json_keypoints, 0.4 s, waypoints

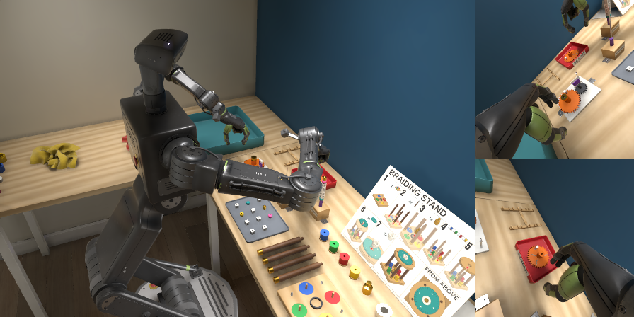R 575 -76 137, 0 0 -100, 86 51 0, 40, tips 15 19 124, 23 74 126, 6 75 125, -10 40 66, -22 39 60. L 383 213 145, 0 0 -100, -96 29 0, 50, tips 16 -14 124, 24 -79 126, 6 -80 125, -10 -40 66, -21 -39 59. Base. Camera -183 -1013 983, 35 75 -57, 90 -43 -1
{"right": {"points": [575.0, -76.4, 256.6, 549.1, -91.7, 136.6, 601.0, -60.8, 136.7], "thumb": [15.1, 19.1, 124.2], "index": [23.4, 74.3, 125.6], "middle": [6.3, 74.8, 125.0], "ring": [-10.0, 40.3, 66.1], "little": [-21.7, 38.9, 60.0]}, "left": {"points": [383.3, 212.9, 265.3, 349.1, 222.9, 145.4, 416.4, 202.5, 145.1], "thumb": [15.6, -14.2, 124.4], "index": [23.5, -79.4, 125.7], "middle": [6.0, -79.7, 125.2], "ring": [-10.1, -40.2, 65.8], "little": [-21.3, -39.4, 59.3]}, "base": [0.0, 0.0, 0.000]}

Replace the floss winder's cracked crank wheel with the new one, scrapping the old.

{"done": true}
